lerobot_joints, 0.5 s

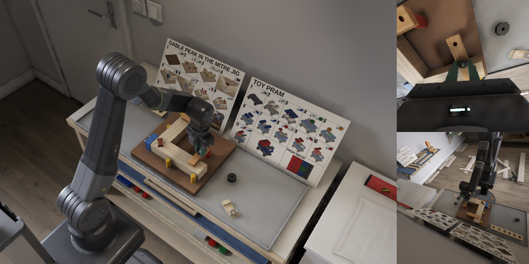R joints 5 39 92 0 49 11, 527 -105 121, 0 0 -100, -27 -96 0, 23. Torso joints 470. Base. Camera -173 -611 1226, 53 39 -75, 59 -80 0
{"j1.pos": 4.9, "j2.pos": 38.8, "j3.pos": 91.7, "j4.pos": 0.1, "j5.pos": 49.3, "j6.pos": 10.5, "grip.pos": 21, "t1.pos": 470.0, "forward.pos": 0.0, "left.pos": 0.0, "turn_left.pos": 0.0}

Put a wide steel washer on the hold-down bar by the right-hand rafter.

{"j1.pos": 4.9, "j2.pos": 38.8, "j3.pos": 91.9, "j4.pos": 0.1, "j5.pos": 49.0, "j6.pos": 10.5, "grip.pos": 31, "t1.pos": 470.1, "forward.pos": 0.0, "left.pos": -0.1, "turn_left.pos": 0.0}
